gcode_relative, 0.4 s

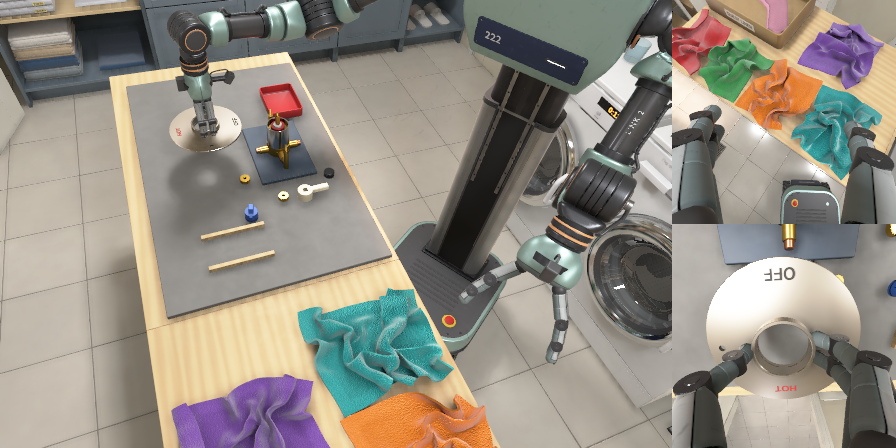R 495 -581 149, 0 1 -100, 52 85 0, 59, tips 0 -40 145, 12 36 146, -12 36 146. L 603 238 279, 58 0 -82, 0 -100 0, 126, tips 0 75 145, 12 -74 147, -12 -74 147. Base. Camera 1069 199 933, -53 -34 -78, -61 79 7

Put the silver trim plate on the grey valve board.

T1 G91 G1 X0.5 Y0.0 Z-71.8 A0.0 B0.0 C0.0 S44.4
